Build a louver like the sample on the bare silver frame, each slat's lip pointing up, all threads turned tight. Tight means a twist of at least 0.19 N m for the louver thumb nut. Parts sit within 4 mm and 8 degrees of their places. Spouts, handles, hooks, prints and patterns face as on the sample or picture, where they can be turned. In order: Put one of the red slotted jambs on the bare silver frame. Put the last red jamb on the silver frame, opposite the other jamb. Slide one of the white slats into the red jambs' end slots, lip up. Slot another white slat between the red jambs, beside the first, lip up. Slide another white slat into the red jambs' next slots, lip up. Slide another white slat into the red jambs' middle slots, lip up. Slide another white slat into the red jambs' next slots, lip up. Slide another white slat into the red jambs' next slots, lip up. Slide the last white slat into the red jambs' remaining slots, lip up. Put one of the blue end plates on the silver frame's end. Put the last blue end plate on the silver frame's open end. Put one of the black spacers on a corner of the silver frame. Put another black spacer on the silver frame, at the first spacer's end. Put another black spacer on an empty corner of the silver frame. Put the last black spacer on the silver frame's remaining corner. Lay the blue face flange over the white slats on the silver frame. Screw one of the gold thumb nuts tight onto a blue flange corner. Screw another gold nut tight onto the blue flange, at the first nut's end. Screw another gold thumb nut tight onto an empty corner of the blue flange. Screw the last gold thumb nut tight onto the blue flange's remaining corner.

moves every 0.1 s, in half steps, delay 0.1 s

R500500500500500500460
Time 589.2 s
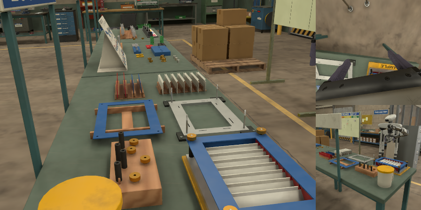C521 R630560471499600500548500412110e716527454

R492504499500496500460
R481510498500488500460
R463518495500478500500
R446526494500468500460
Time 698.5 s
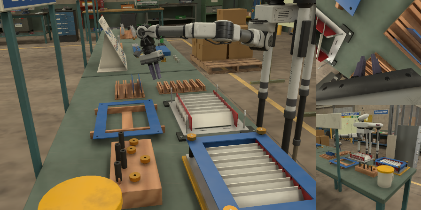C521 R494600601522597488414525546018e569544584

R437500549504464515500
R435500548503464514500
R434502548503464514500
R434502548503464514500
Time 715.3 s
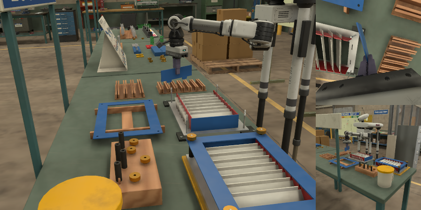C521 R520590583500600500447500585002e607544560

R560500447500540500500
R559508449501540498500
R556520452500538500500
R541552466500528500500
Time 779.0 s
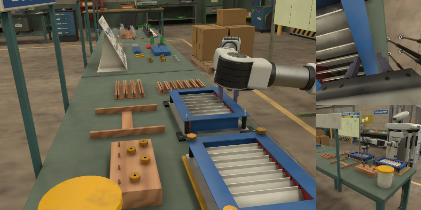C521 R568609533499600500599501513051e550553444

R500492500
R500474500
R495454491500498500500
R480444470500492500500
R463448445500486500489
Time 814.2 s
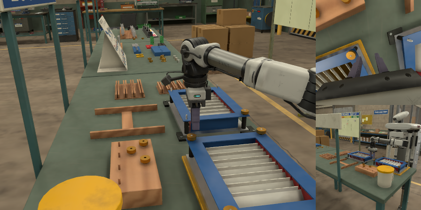C521 R522597453500600501498499600038e579549382

R408502425499478502500
R407502427499476502500
R409502428499476502500
R410506431500478500500
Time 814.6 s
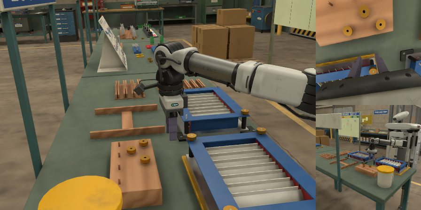C521 R504597437500600501482499598038e578549384

R420510439499482502500
R439516454497486501500
R463518471497490501500
R481514488
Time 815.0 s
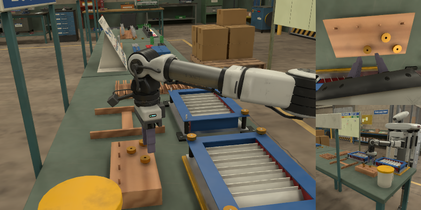C521 R489600426500600500470500595038e572551389

R491506496499498502500
hold
R499500502
hold
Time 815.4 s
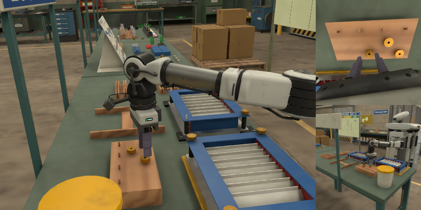C521 R488601425500600500469500595038e571552390

hold
R499516502
R498532506
R498542506503502499500
R498536504
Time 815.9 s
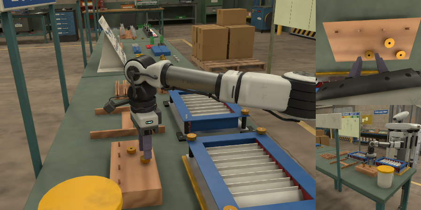C521 R487604425499600500469500595038e571553390

R500524500500500500500
hold
hold
R500498500500500500462
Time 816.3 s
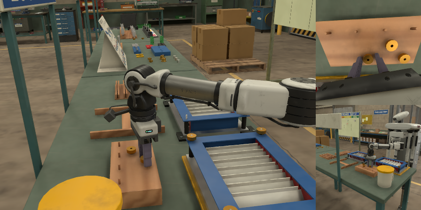C521 R487609425500600500469499595038e571556390

hold
hold
hold
hold
hold
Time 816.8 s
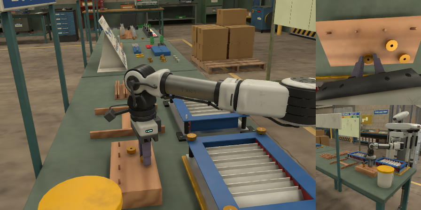C521 R487609425500600500469499595025e571556390

R498498499
R498482499e499500502
R501462503
R509442515500492500500
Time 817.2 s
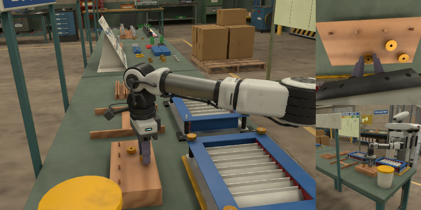C521 R487607425500600501469499595025e571555390

R519432532500484500500
R531450555500474500500
R538476569500466500500
R543498577501462498500
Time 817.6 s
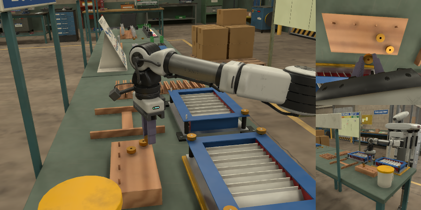C521 R492596433499600500457499590025e571550391

R542502579501460498500
R542502579501460498500
R542502579500462500500
R543502577500462500500
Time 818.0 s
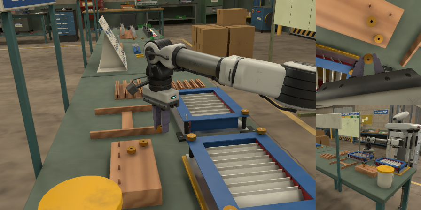C521 R500596449500600500434499575025e571548392

R543502577500460500500
R544502580501460498500
R544502580501460498500
R542502579500462500500
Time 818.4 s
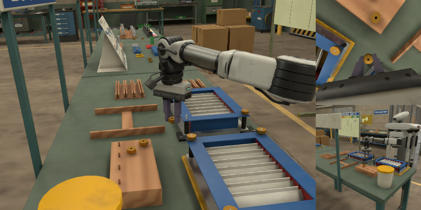C521 R509597465500600500416500554025e568545396

R541502577500462500500e481496529
R542502575500462500500e480496531
R538502569501464498500e482492531
R529502554500472500500
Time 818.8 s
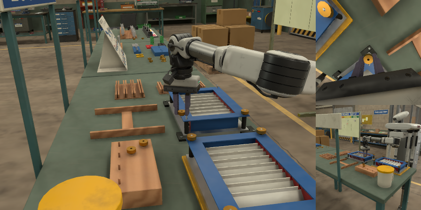C521 R517597481500600500405500530025e565544402

R519500537502482501500
R511500520502490501500
R505500509
hold
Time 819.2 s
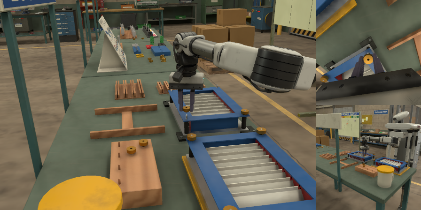C521 R521597488499600501402499519025e563542406

hold
hold
R500510500
R500520500498500499500
R500524500
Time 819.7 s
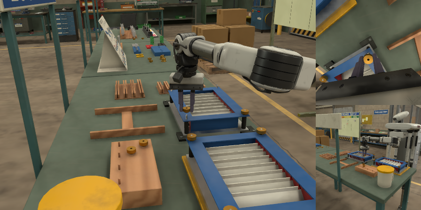C521 R521599488500600501402499519025e562542406

R500522500
R500520500
R500520500
hold
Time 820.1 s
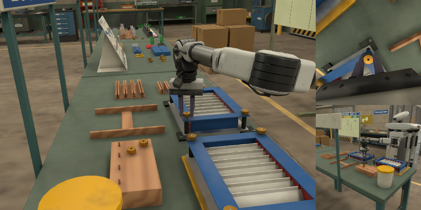C521 R521603488500600500402500519025e562544406

hold
R500502500
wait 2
R500502500500542500500
R500502500500586500500
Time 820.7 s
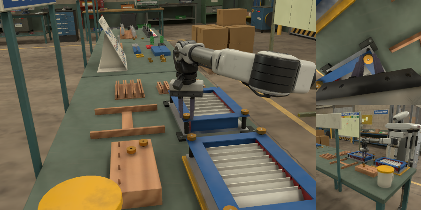C521 R521604488500600500402500519025e562545406

R500502500500610500500
R500502500501612498500
R500502500501614498500e497524497
R500502500503614499500
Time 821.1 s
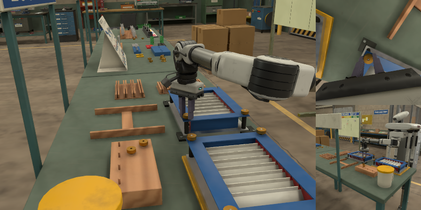C521 R521604488500600500434500575025e561548406

R500502500501612498500
R500502500501612498500
R500502500501612498500
R500500500501612498500
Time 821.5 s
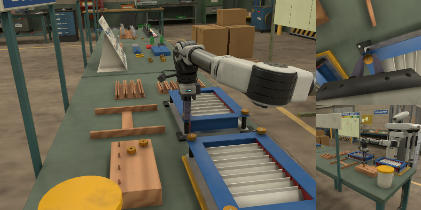C521 R521604488500600500506500600025e561551406

R500500500501612498500
R500500500501612498500e495522502
R499500502501612498500
R499500502501612498500
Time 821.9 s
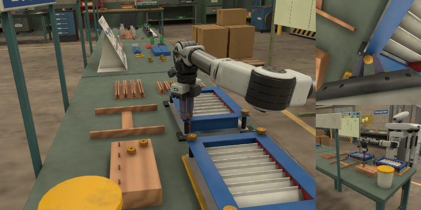C521 R521604487500600500575500566025e560554406

R499500502501612498500
R500500500501612498500
R500500500501612498500
R499500502499612497500
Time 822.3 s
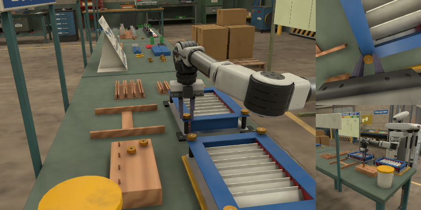C521 R521604487500600500600500494025e560557406

R499500502499612497500
R499500502499612497500
R502500501499612497500e497514503
R502500501499612497500
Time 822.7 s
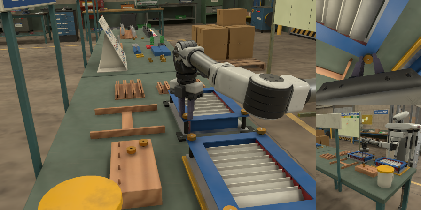C521 R521604488500600500567500426025e559558406

R502500501499612497500
R502500501499612497500
R502500501499612497500
R502500501498612499500
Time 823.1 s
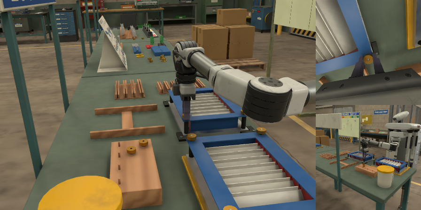C521 R521604488500600500495500400025e559560406

R502500501498612499500
R502500501498606499510
R502500501498574499500e499508502
R502500501498536499500
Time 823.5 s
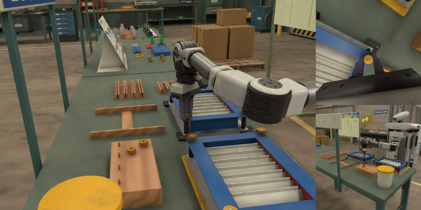C521 R521604488500600500427500432025e559561407

hold
R500500500500502500500
R500500500500500500500
hold
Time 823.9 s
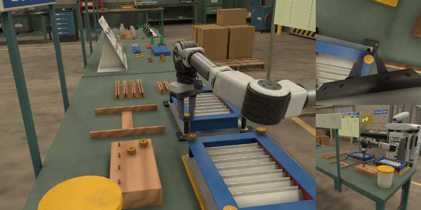C521 R521604488500600500417500444035e559562407

R500500500
hold
hold
R500502500500454500500
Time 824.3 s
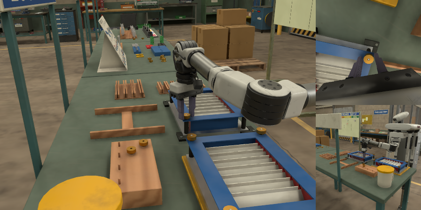C521 R521604488500600500417500444035e559562407

R500502500500408500500
R500502500500384500500
R501500498500382500500
R501500498498380499500
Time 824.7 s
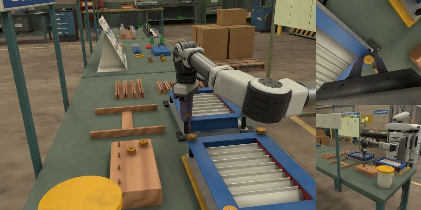C521 R521605488500600500463500407035e559561407

R500500500498380499500e498496504
R499500502500382500500
R500500500499382502500
R501500498499380502500
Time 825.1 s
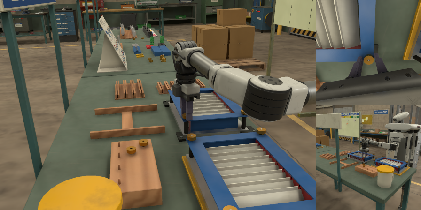C521 R521605488500600500544500410035e559559407

R500500500500380500500
R500500500500382500500
R500500500500382500500
R500500500500382500500
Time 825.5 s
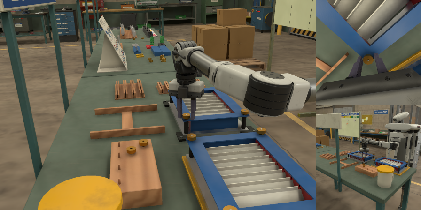C521 R521605488500600500596499472035e560557407

R500500500500380500500e503490497
R500500500500380500500
R500500500500382500500
R500500500500382500500
